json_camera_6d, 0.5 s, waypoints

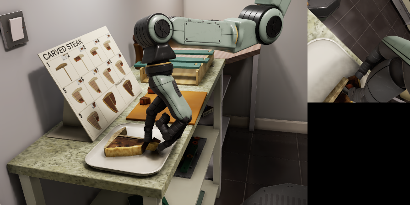R 6 93 794, -45 85 28, 85 50 -15, 9, tips 20 36 148, 21 75 150, 8 54 76, -13 52 68. Camera 437, -7 -92 -39
{"arm": {"position": [0.006, 0.093, 0.794], "rotation": [0.264, -0.170, 0.949, 0.854, 0.498, -0.149], "gripper": 0.009, "thumb": [0.020, 0.036, 0.148], "index": [0.021, 0.075, 0.150], "middle": [0.008, 0.054, 0.076], "ring": [-0.013, 0.052, 0.068]}}

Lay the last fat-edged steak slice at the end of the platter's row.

{"arm": {"position": [-0.020, 0.084, 0.802], "rotation": [0.264, -0.169, 0.949, 0.854, 0.498, -0.149], "gripper": 0.028, "thumb": [0.020, 0.024, 0.149], "index": [0.020, 0.089, 0.150], "middle": [0.008, 0.052, 0.088], "ring": [-0.013, 0.049, 0.078]}}
